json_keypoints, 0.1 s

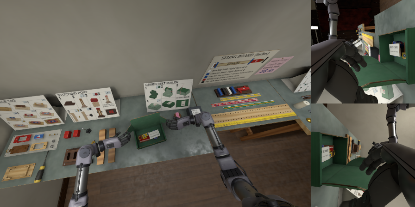R 434 -176 1070, 62 55 -56, -59 80 15, 61, tips 15 8 124, 24 84 126, 5 84 125, -14 87 122, -36 83 110. L 409 169 1070, 68 -47 -56, 48 87 -14, 61, tips 15 -7 125, 24 -84 126, 5 -84 125, -15 -89 122, -36 -83 110. Base. Head -12 62. Camera 223 -13 1802, 46 -10 -88, -21 -98 0
{"right": {"points": [360.5, -242.7, 1136.9, 458.0, -208.5, 1063.8, 410.7, -144.0, 1075.6], "thumb": [14.9, 8.1, 124.4], "index": [23.9, 84.0, 125.5], "middle": [5.0, 83.9, 125.4], "ring": [-14.4, 87.1, 121.7], "little": [-35.5, 82.7, 109.8]}, "left": {"points": [327.4, 225.0, 1137.0, 428.9, 203.7, 1064.3, 389.8, 133.3, 1075.7], "thumb": [14.9, -7.4, 124.6], "index": [23.8, -83.5, 125.6], "middle": [5.0, -84.1, 125.5], "ring": [-14.5, -88.6, 121.6], "little": [-35.5, -82.5, 109.6]}, "base": [0.0, 0.0, 0.000], "head": [-0.211, 1.081]}

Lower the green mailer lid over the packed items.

{"right": {"points": [379.2, -244.4, 1147.8, 460.3, -209.9, 1057.1, 425.1, -144.0, 1085.9], "thumb": [15.0, 9.2, 124.3], "index": [23.9, 84.6, 125.5], "middle": [5.0, 84.6, 125.5], "ring": [-14.4, 85.5, 121.7], "little": [-35.9, 83.8, 109.4]}, "left": {"points": [343.2, 226.7, 1148.5, 429.2, 203.4, 1058.5, 402.1, 133.0, 1087.0], "thumb": [14.9, -9.0, 124.7], "index": [23.8, -84.2, 125.6], "middle": [5.0, -84.8, 125.5], "ring": [-14.5, -86.4, 121.6], "little": [-35.9, -83.9, 109.1]}, "base": [-0.2, -0.1, 0.000]}
